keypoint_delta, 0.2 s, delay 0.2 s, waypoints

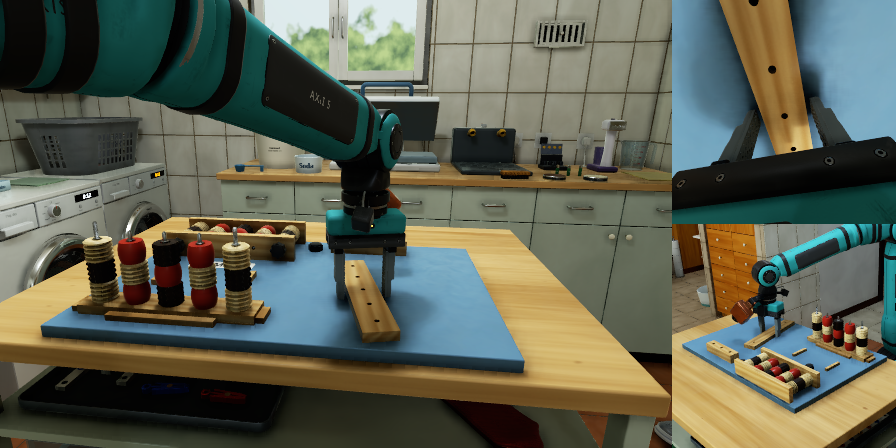R 43 267 599, 0 100 0, -99 0 -12, 60. Camera 1180, 0 26 96, 100 0 0

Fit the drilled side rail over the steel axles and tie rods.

R500490500478500498522500502
